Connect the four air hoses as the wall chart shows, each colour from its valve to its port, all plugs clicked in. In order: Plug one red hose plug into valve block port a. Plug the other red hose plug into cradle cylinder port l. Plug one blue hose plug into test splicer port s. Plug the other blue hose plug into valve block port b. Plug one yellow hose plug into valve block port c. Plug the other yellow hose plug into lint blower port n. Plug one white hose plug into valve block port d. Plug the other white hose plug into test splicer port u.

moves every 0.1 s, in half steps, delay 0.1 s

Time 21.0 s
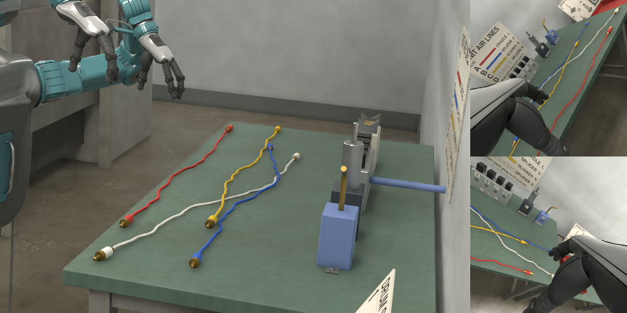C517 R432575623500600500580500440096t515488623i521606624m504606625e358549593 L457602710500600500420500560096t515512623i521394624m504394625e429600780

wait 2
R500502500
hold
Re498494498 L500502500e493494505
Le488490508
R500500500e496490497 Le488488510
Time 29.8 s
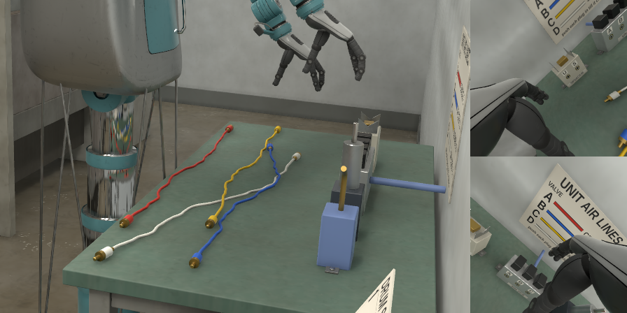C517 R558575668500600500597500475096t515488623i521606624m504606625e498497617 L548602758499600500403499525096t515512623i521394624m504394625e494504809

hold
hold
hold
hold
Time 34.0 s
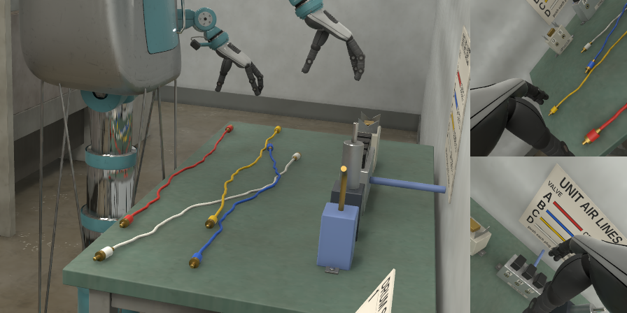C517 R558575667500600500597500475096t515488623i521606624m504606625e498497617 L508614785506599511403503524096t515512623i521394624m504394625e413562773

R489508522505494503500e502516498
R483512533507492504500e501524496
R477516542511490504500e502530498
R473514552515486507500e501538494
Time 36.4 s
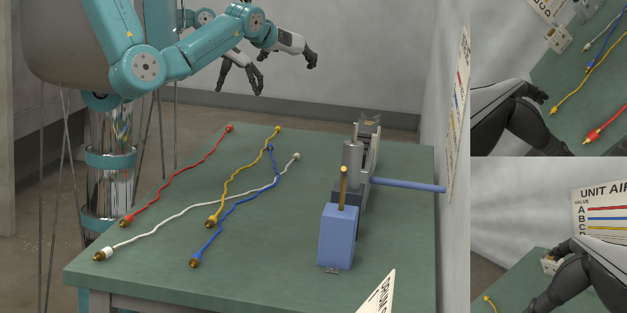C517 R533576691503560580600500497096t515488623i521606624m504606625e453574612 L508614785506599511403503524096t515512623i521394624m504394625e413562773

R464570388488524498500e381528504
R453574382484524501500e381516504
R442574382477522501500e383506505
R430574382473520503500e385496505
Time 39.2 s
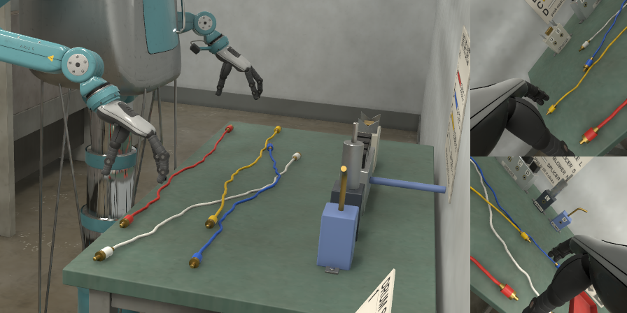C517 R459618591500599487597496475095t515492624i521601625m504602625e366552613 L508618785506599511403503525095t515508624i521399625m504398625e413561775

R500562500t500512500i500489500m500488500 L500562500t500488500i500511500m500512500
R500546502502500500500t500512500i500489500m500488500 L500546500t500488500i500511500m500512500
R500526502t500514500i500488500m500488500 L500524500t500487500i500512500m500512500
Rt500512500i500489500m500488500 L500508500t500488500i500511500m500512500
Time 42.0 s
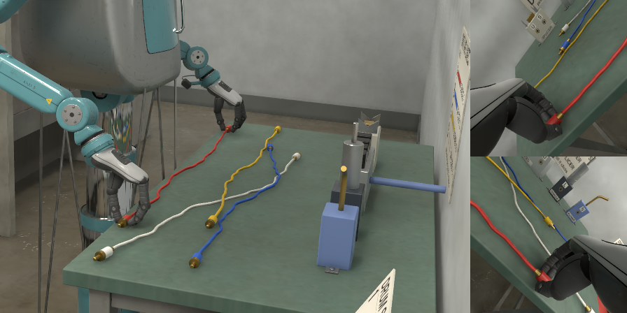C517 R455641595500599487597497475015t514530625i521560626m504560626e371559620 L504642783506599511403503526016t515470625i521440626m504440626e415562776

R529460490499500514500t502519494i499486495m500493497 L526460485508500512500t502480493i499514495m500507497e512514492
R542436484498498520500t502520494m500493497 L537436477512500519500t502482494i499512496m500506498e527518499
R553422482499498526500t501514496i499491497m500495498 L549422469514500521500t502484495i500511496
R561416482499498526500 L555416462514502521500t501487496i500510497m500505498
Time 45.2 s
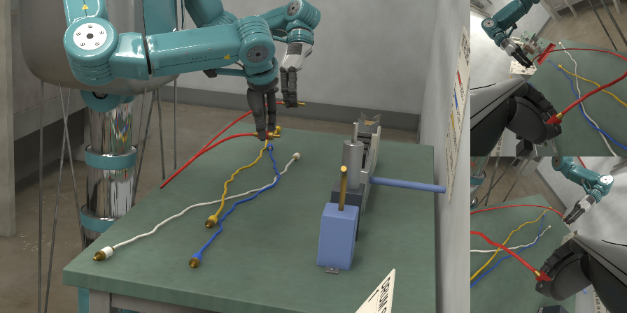C517 R522599608512599501524496597013t514530624i521558625m504558625e441558576 L540599683510599494525503597013t514469624i521442625m504441625e493570756

R573556484t502517495i500490497 L569556473m501505498
R556544485 L556544485
R538532492m500494498 L540532492
R519516496 L521516496
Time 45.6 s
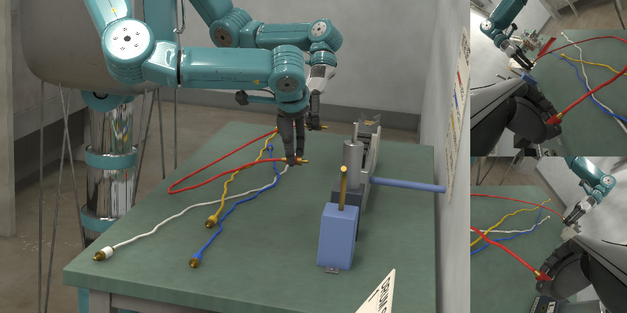C517 R536609606512599501524496597012t514531624i522558626m504559625e456558584 L553610677510599494525504597013t515469624i521442625m505441625e501566746

Rt501515496
Rt501510498i499494498m500496499 L500500502t501488497i499508497m500504499
Rt501509498 Lt501490498i499507498m500503499
Rt501509498i499495498m500497499
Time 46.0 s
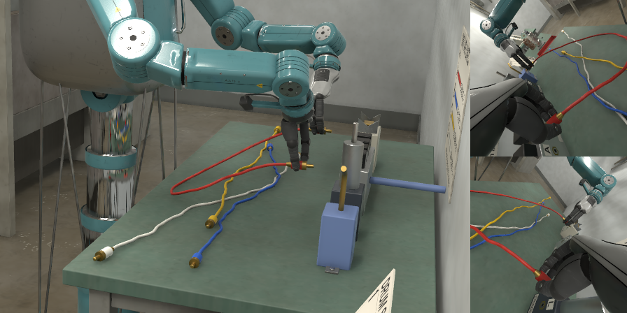C517 R537611606513599501525496597013t514530624i521558626m504559626e458558585 L555611677510599494525504597013t515469624i521442625m505441625e502565744

Rt501507498i500496499m501498499 Lt501491498
R500506498t501506499i500497499e503508505 L500506500i500506498
R500520498e503522505 L500518500t501492498m500502499e500520500
R500536500m500498499e503540505 L500536500t501493498i500505498e503534505
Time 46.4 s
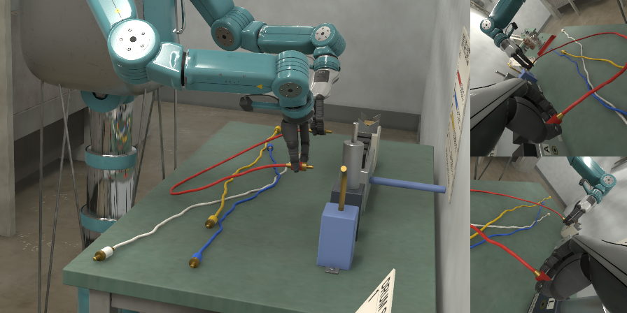C517 R537612605513599501525496597014t514530625i521558626m505559626e458558585 L555612677510599494525504597013t515469625i521442626m505441625e502565744

R500548500e501548504 L500548498t501494498i500504498e505542507
R502552500t500505498e503550505 L500552500e505544505
R502548500e502548502 L500548500t501493498e503544505
R500544500i500497499e500546500 L500544500t501490497i500506498m500503499e505544505
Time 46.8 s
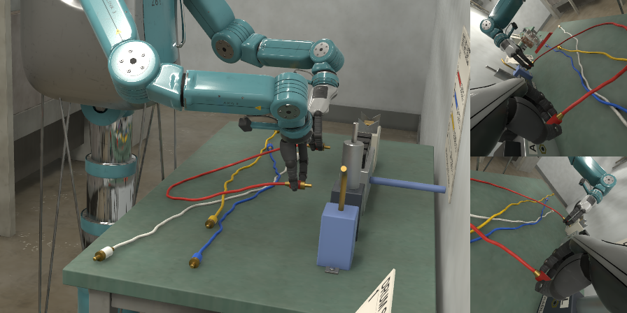C517 R537622605513599501525496597014t514530625i521558626m504559625e459568586 L555622677510599494525503597014t515470624i521442625m505441625e503573745

R500540500t501508498i499496499e500546498 L500540500t501487496i499508497m500504498e505542507
R500536500t501511498i499494498m500497499e500544498 L500536500t502486496i499509497e506542509
R500522500t501513497i499493497m500496498e499540494 L500522500m500505498e508538510
Lt502485496i500510497e507518507
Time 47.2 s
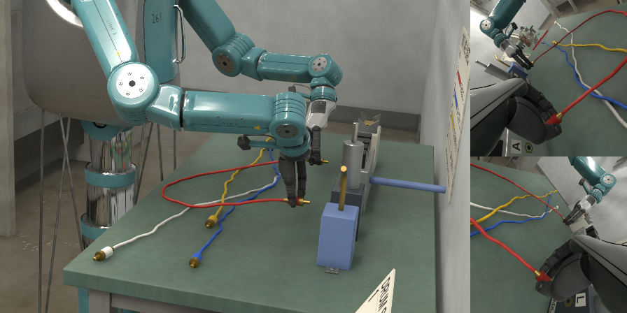C517 R537630605513599501525496597013t514530624i521558626m504559625e459578586 L555631677510599494524503597013t515469624i521442625m505441625e504582747

Rt501511497
Rt501510497i500494498
Lt501487496i499509497
Rt501511497
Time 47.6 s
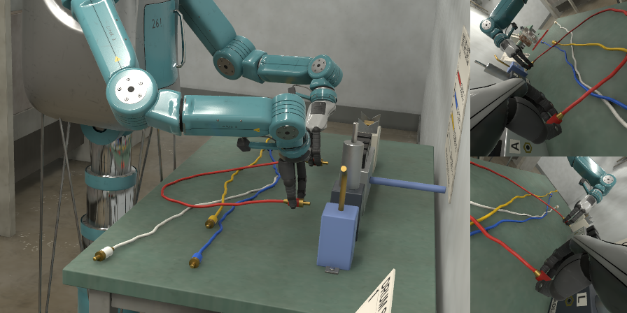C517 R537630605513599501525496597013t514530624i521558625m504559625e458580586 L555631677510599494525503597013t515469624i522442625m505441625e505584748

R504502501500500502500i500493498 L507502497t501489497i499508497m500504499
R518500500 L520500494500498500500i499507497
R531498496501500504500 L530498492502496502500t502490497
R533498497501500504500 L534498493502496502500i499507498
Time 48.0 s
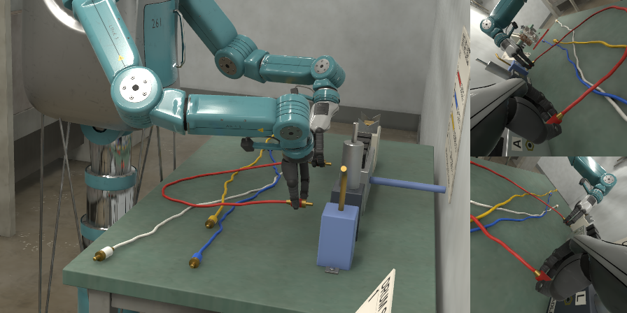C517 R540630605512599501525496597013t514530624i522558625m504559625e460579586 L557631676510599494524504597013t515469624i521442625m504441625e506584746

R529498496499500504500 L532498492502496502500m500503498
R523498497 L524498493500496502500t501489497
R519498498500500502500 L517498495
hold
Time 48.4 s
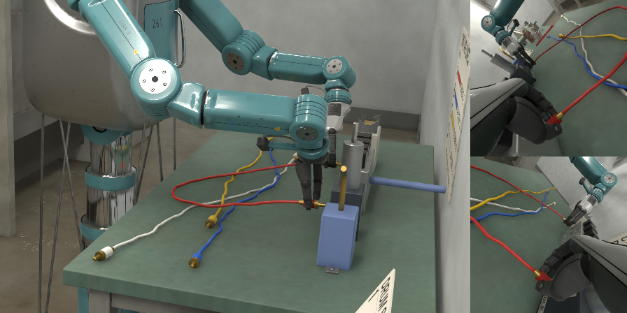C517 R545630604509600501525497597013t514530624i522558626m504559625e469575589 L563630675508600495521504598013t515469624i521442626m504441625e510580741

hold
Rt501510498i499494498 L500500500
hold
hold
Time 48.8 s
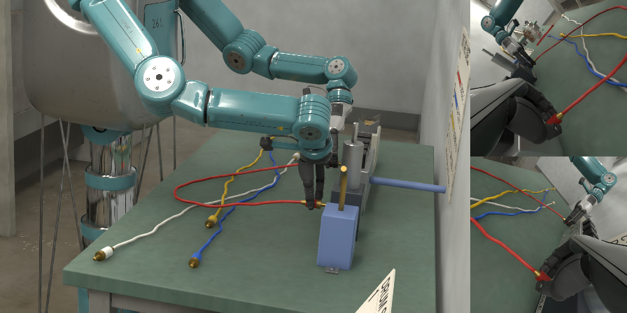C517 R546630604509600501525497597013t514530624i521558625m504559625e471574590 L564630675509599495521504598013t515469624i521442626m504441625e511579740

Rm500497499
Rt501509497
Ri500495498 L500500500502500502500
R504498499502502502500t501508498 L504500499503504505500
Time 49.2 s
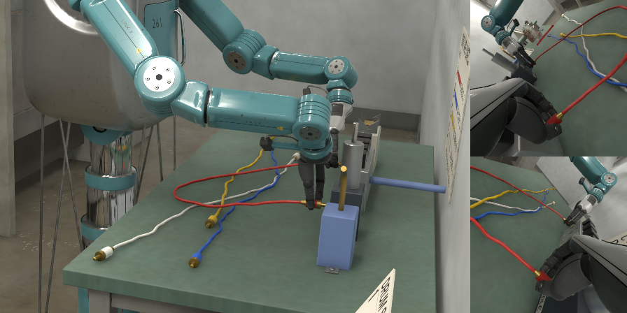C517 R546630604509600501525497597013t514530624i521558625m504559625e470574590 L564630675508600495521503598013t515469624i521442626m504441625e511579740

R509498498t501509498 L509498498501506506500
R513498497t502511497i499493498 L513498498
R511500498t502512497m500496499 L511500498
R506498499500502500500 L507500497
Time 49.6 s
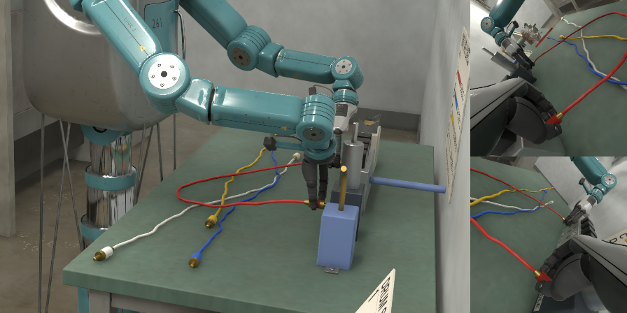C517 R548630604508600502526496597013t515530624i521558625m504559625e473573591 L566630674505600495523504597013t515469624i521442626m504441625e513576737

R502500498t501511497
Lt500487496i500509496m500504499
Rt501509498i500494498 L502500500t500485496i500511496
Rt501511497i500492497m500495498 Lt501481494i499513495m500506498
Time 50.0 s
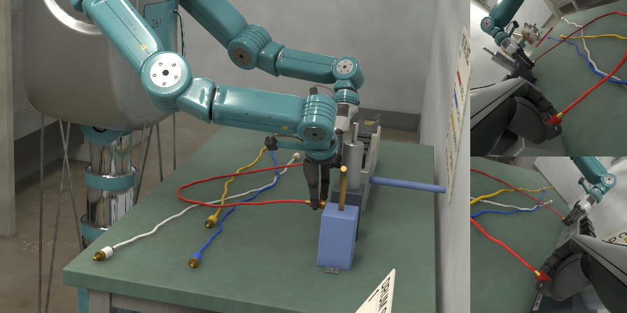C517 R548630604507600502527496596013t515531624i521558626m504559626e474572591 L566630674505600495523504597013t515469624i521442625m504441625e514575736

R503502496t502519494i499487495m500493496 L504502501t503470488i498520491m500509496
R505502495t503525490i499484493m501491495 L508502502t503466484i498523489m500511495
R509500494t503527489i499483492m501490495 L514500501t504466484i500524489m501512495
R514500493t503530488i499481492m501489495 L520500502
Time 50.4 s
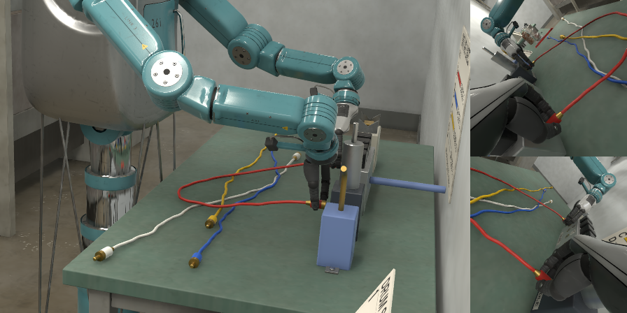C517 R548630603507600502527496596012t515532624i521558625m504559625e474572591 L566630674505600495524504597011t515468624i519442625m504441625e514575736

R518500493t504532486i498478490m500487494 L522500500t503467485m501512495
R518498491t504533485 L518500500i499525488
Ri498477489 L516498501
Rm500486493 L516498501
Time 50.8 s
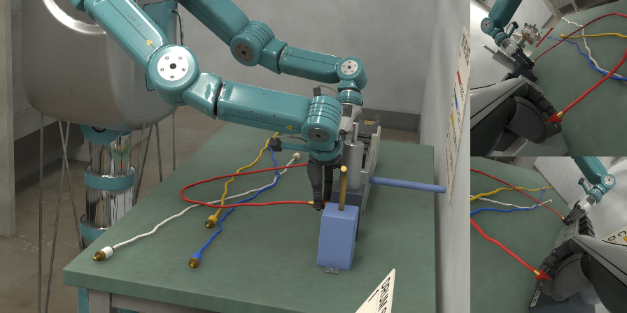C517 R550630603507600502526496596011t515532624i524557625m505560625e477569592 L568630674504600495524504597011t516467624i522441626m505441625e516572734

hold
R511500494
hold
hold
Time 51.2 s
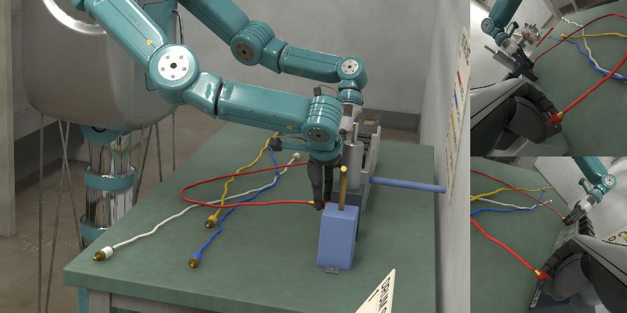C517 R550630603507600502526496596011t515532624i520558625m504559625e477569593 L568630674504600495524504597011t516467624i523442626m505440626e516572734

R516500491 L519502498
R523500488 L525502497
R527498487 L529500498
R529498486t504533485m501487495 L531500498t502467484i497524489m500513494
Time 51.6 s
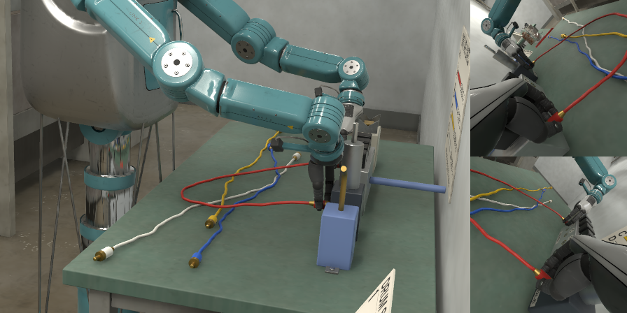C517 R551630603507600502526496597011t515533624i520558625m504559625e479568593 L569630674504600495524504597011t518467624i523441626m505441626e516571733

L527500497
hold
hold
R509500496t502525490i500481492m500490495 L512500500t501475490i501519492m500510496
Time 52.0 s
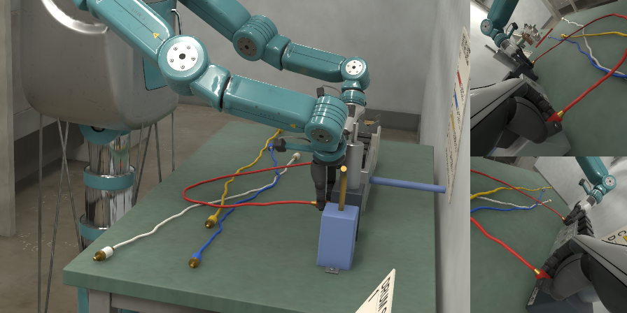C517 R551630602506600502526496597011t516533624i520559626m505560626e482565595 L570630674504600495525504597011t517467624i519441626m505441626e518569731

R498502502t500509498i500494498m500496499 L500500500500496498500t500491498i501507498m500503499
R496500501t500499500i500501500m500501500 L498498500t500501500i500499500m500499500
R494494501i499502500m500502500 L496494501t500501500
R489478502t501499500i499502500m500502500 L489478504t500501500i499498500m500498500
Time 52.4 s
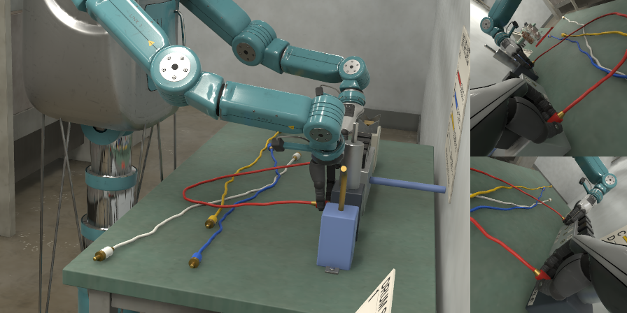C517 R551630603508600501526497596014t515531624i520560626m505561626e477569592 L569630674505600496524503597014t517469624i519440626m505439626e516572734

R480464506t501499500i500502500m500502500 L481462504500498500500t501501499i499498499m500498499
R461454510500508500500t500495500i500506500m500506500 L461454510500488500500t500505500i500493500m500494500
R444454513500518500500i501507500m500506500 L443452517500478500500t499505500i501493500m499494500
R431456500500524500500t499496500m499505499 L436456534500472500500m499495500
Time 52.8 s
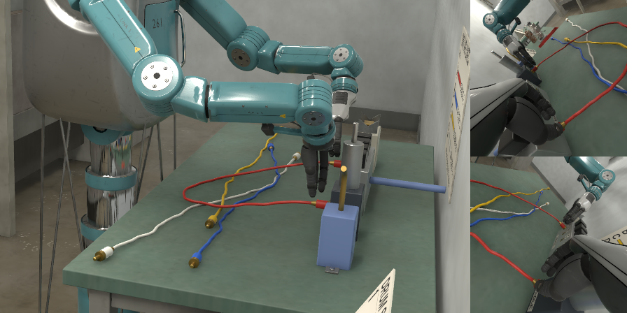C517 R545622604508600501531497595021t516529624i520564626m505565626e470573588 L563622675506600496518503598021t517471624i519436625m505435626e513576740

R424460480500526500500 L439462551500470500500i502498500
R441474471500528500500 L455476552500466500500t499501501
R463488470500528500500 L477488542502464500500
R479498465500530500500 L492498541502464500500t499500500
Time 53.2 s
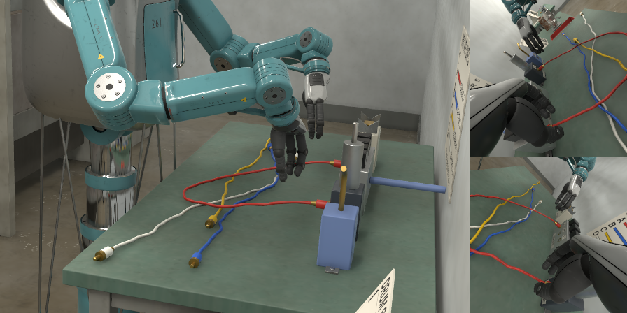C517 R532615600509600498549497587027t515526624i521568626m504568625e451579579 L552615685508600498494503600027t516474624i521432626m504432626e502585756

R480502457500530500500 L497500544500464500500
R477502450500530500500m500499500 L495502552500462500500
R476502446498530500500 L497504556502462498500
R475504442498530500500 L500504561502464498500
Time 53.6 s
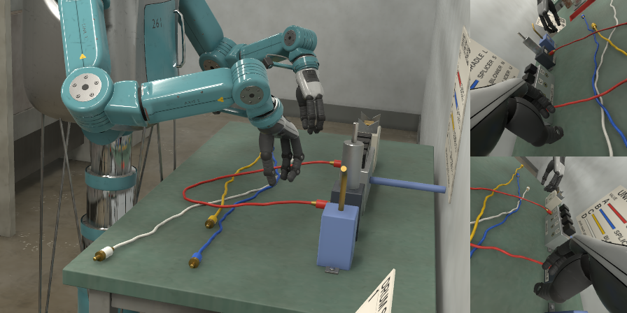C517 R527615591508600496567497574027t515526624i521568626m504568625e441579576 L551615695508600500467502594027t515474624i521432626m504432626e494588764

R476504440500530500500 L500504561500464500500
R478504440500532500500 L500504561500462500500
R478504440498532500500 L498506561502462498500
R475504442498530500500 L498504559502464498500
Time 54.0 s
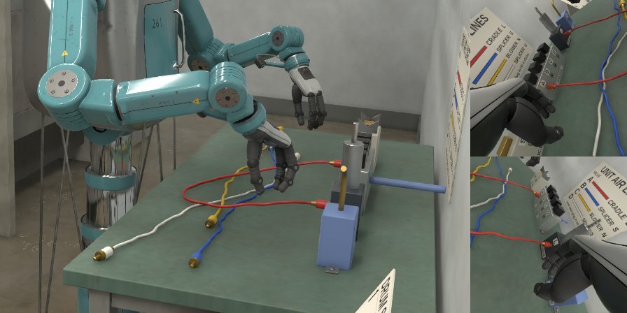C517 R522616578507600494582498557027t515526624i521568626m504568625e432578573 L551616708508600503443502582027t515474624i521432626m504432626e486590772

R476504440498530500500 L500504559502464498500
R477504442498530500500 L500504559502462498500
R477504444498530500500 L499506557502462498500
R477506450498530500500 L495506552502462498500
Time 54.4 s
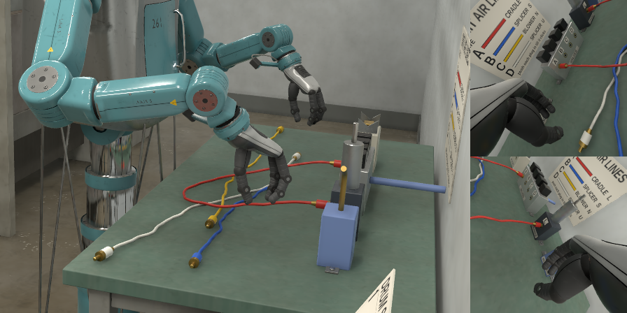C517 R517616566506599492593498538027t515526624i521568626m504568625e424577572 L551616721508599506423502563027t515474624i521432626m504432626e477591777

R480508459498532500500 L495506544500464498500
R480508467498532500500 L494508538500464498500
R481510472498530500500 L491510533502462500500
R470520469498530500500 L481520541502462500500
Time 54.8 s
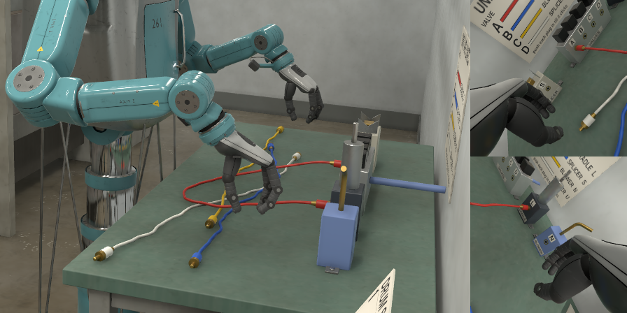C517 R512618557504599490599497515027t515526624i521568626m504568625e419577572 L550618730507599509408503540027t515474624i521432626m504432626e470593777

R455530462498530500500e461516523 L473530552502464498500
R441542470498528500500 L459544553502466498500
R436552483498526500500 L448552544502468498500
R446548495498522500500 L453548529502474498500
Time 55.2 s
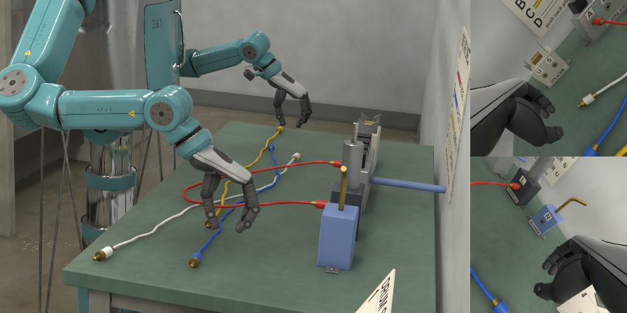C517 R502625551502599488600497494027t515526624i521568626m504568625e411580577 L543625740505599511401503515027t515474624i521432626m504432626e458595776

R461538502498516500500 L462538515502480500500
R479522504498510502500 L478522506500488500500
R491508502500504502500
L500502500
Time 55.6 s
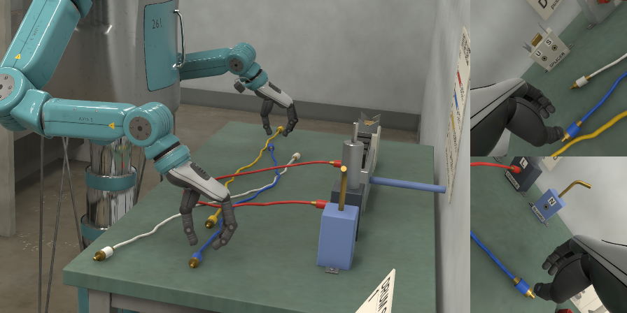C517 R495632551501599487599497484027t515526624i521568626m504567625e403583584 L536632743504599512400504502027t515474624i521432626m504432626e446595773

hold
R500502500
R495508505 L498506487502498500500
R489516512500502500500 L495516473502496500500
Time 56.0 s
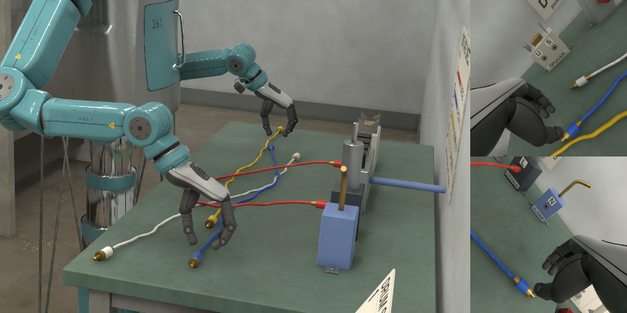C517 R495632551501599487599497484027t515526624i521568626m504567625e403583584 L536632743504599512400504502027t515474624i521432626m504432626e446595773

R485522513500502498500 L493522466500494500500
R485522513500502498500 L493524466500494500500
R488516510 L495530476
R494510507 L497536487
